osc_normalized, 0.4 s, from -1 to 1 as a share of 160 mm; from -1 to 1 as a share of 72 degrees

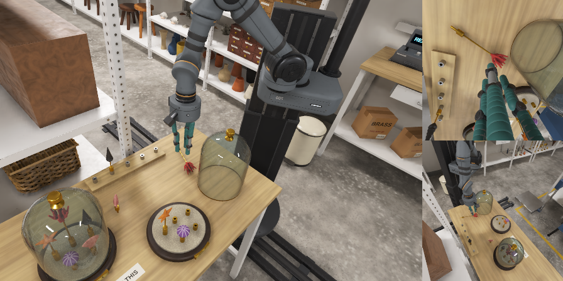R 339 -320 107, 7 4 -100, -42 91 1, 29. Base. Camera 1025 -158 759, -76 -8 -65, -20 97 12

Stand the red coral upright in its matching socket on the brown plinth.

[-0.234, -0.024, -0.322, -0.001, -0.017, 0.135, 0.54, 0.000, 0.000, 0.000]
